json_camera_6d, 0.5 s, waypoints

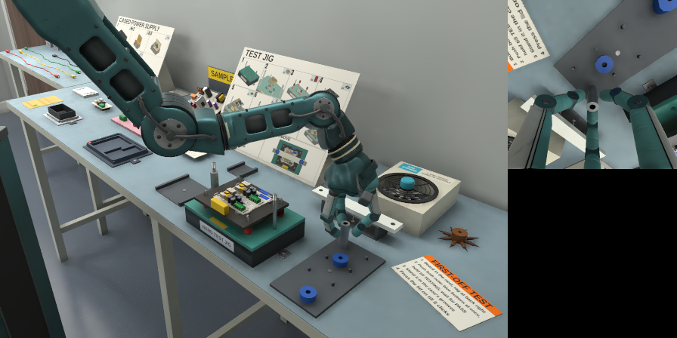R 180 114 880, 0 88 47, -90 -20 38, 27, tips 0 -22 153, 19 11 152, -19 11 153. Base. Camera 567, -1 -89 -46
{"arm": {"position": [0.180, 0.114, 0.880], "rotation": [-0.429, 0.423, -0.799, -0.904, -0.196, 0.381], "gripper": 0.027, "thumb": [0.000, -0.022, 0.153], "index": [0.019, 0.011, 0.152], "middle": [-0.019, 0.011, 0.153]}, "base": [0.000, 0.000, 0.000]}

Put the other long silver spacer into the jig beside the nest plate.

{"arm": {"position": [0.180, 0.114, 0.880], "rotation": [-0.428, 0.424, -0.798, -0.904, -0.195, 0.382], "gripper": 0.013, "thumb": [0.000, -0.013, 0.153], "index": [0.013, 0.007, 0.153], "middle": [-0.012, 0.007, 0.153]}, "base": [0.000, 0.000, 0.000]}
